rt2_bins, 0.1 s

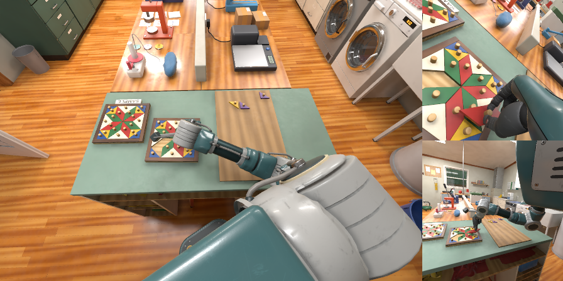R 471 -150 69, -1 -1 -100, 90 -43 0, 1, tips 15 36 124, 16 59 126, 7 44 69, -10 41 61, -22 40 55. Base. Head -32 60. Camera 109 -39 695, 42 -26 -87, -52 -85 0

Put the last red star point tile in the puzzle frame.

0 138 142 128 128 128 128 255 128 128 128 128 128 128 128 128 128 128 128 128 128 128 128 128 128 128 128 128
